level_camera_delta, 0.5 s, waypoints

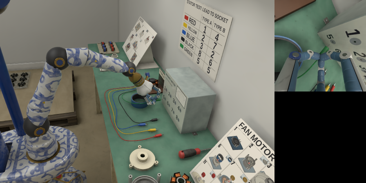R 128 707 974, 59 80 10, 54 -30 -78, 1, tips 0 -9 132, 6 3 129, -6 7 133. Base. Camera 1539, 2 56 83, 100 -4 0

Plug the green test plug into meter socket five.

R510499503501504500499t500509494i493496496m512490490 B500500500
